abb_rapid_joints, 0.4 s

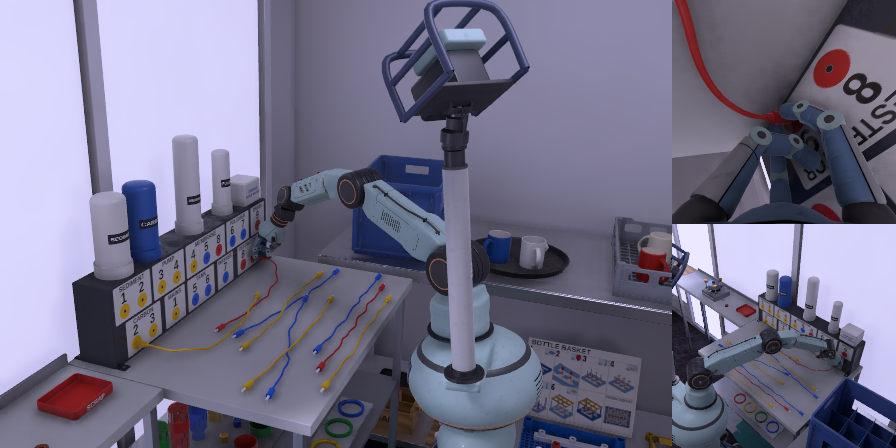R joints 29 59 50 26 41 -44, 701 -331 42, 49 0 -87, 87 0 49, 20, tips 0 29 102, 12 -4 143, -12 -4 144. Torso joints 286. Base. Camera -283 1545 889, 33 -88 -33, -93 -36 2
MoveAbsJ [29.0,59.1,49.7,26.1,41.0,-44.1], vmax, fine, tool0;
g_MoveTo 20.3;
Set_thumb [0.0,28.6,102.0];
Set_index [12.3,-4.0,143.4];
Set_middle [-12.3,-3.6,143.6];
Set_torso [285.8];
Set_base [0.0,0.0,0.0];

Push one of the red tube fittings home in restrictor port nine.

MoveAbsJ [28.9,59.3,49.3,26.0,41.0,-44.0], vmax, fine, tool0;
g_MoveTo 38.6;
Set_thumb [0.0,28.7,102.0];
Set_index [27.8,8.8,143.3];
Set_middle [-26.9,9.3,143.5];
Set_base [-0.1,0.0,0.0];
